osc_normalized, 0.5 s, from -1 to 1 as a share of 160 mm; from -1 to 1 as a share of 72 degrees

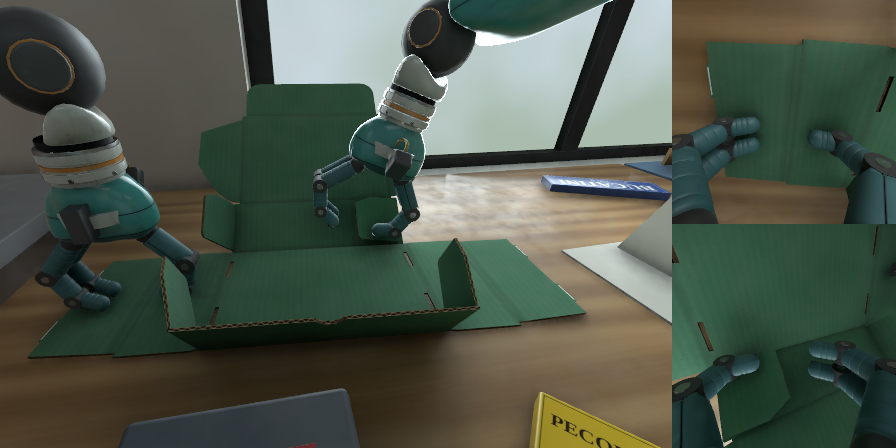R 550 -79 37, 1 35 -94, 10 93 35, 48, tips 0 -33 129, 12 32 131, -12 32 130. L 482 174 2, 1 1 -100, -1 -100 -1, 47, tips 0 32 129, 12 -32 131, -12 -32 130. Base. Head -7 29. Camera 196 -12 246, 87 -11 -49, -13 -99 0

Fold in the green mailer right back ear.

[-0.145, -0.181, 0.084, -0.026, -0.084, 0.242, 0.25, 0.000, 0.001, -0.007, 0.000, 0.000, 0.000, 0.000, 0.000, 0.000, 0.000, 0.000, 0.000, 0.000, 0.000, 0.000, 0.20, 0.000, 0.000, 0.000, 0.000, -0.007, 0.000, 0.000, 0.006, 0.001, 0.000, 0.000, 0.000, 0.000, 0.000]
